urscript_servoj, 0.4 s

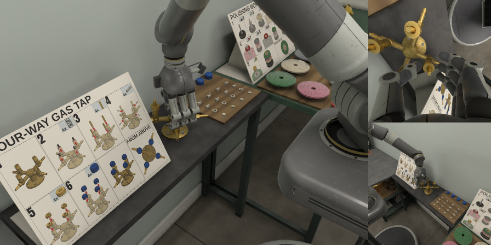R joints -46 42 -54 115 -119 -56 4, 544 26 114, 0 0 -100, -92 40 0, 39, tips 0 -32 176, 30 30 178, 0 30 178, -30 30 178. Torso joints 755. Base. Camera 8 666 727, 49 -62 -61, -79 -62 0
servoj([-0.8111, 0.7269, -0.9398, 2.0066, -2.0739, -0.9788, 0.0700])
rq_move(190)
set_thumb([0.000, -0.032, 0.176])
set_index([0.030, 0.030, 0.178])
set_middle([0.000, 0.030, 0.178])
set_ring([-0.030, 0.030, 0.178])
set_torso([0.755])
set_base([0.000, 0.000, 0.0000])

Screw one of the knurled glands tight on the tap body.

servoj([-0.7298, 0.6639, -0.8313, 2.0099, -2.1903, -0.9100, -0.6128])
set_thumb([0.000, -0.032, 0.175])
set_ring([-0.030, 0.029, 0.178])
set_base([0.000, 0.000, 0.0001])
